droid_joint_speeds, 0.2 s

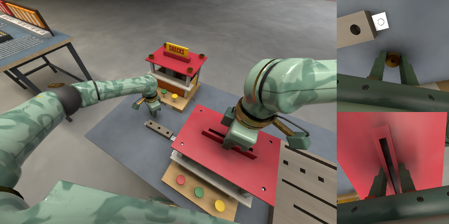R joints 112 37 -102 134 125 -96 55, 331 -124 239, 0 0 -100, -94 35 0, 24. L joints 72 27 -87 72 96 -89 26, 539 177 14, 0 0 -100, 73 68 0, 27. Torso joints 317. Base. Camera 147 14 584, 59 12 -80, 19 -98 0

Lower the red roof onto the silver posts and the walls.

[-0.06, -0.02, -0.03, 0.00, -0.09, 0.03, 0.02, 1.00, 0.00, 0.00, 0.00, 0.00, 0.00, 0.00, 0.00, 1.00, 0.000, 0.000, 0.000, 0.00]
